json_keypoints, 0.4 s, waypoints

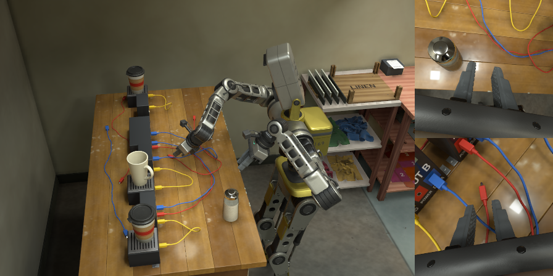R 552 8 1154, 46 -44 -77, -68 -73 0, 24. L 345 298 1302, 57 -10 -82, -17 -99 0, 24. Base. Camera 697 1521 2411, -14 -78 -61, -98 18 0
{"right": {"points": [496.4, 61.0, 1246.0, 567.1, 24.3, 1153.6, 537.0, -7.8, 1153.8]}, "left": {"points": [276.8, 310.0, 1399.8, 341.0, 276.6, 1301.5, 348.6, 320.0, 1301.6]}, "base": [0.0, 0.0, 0.000]}

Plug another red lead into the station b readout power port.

{"right": {"points": [520.9, 36.3, 1212.8, 592.5, -0.1, 1120.9, 562.4, -32.3, 1120.8]}, "left": {"points": [277.0, 309.5, 1399.8, 341.3, 276.4, 1301.5, 348.7, 319.7, 1301.6]}}
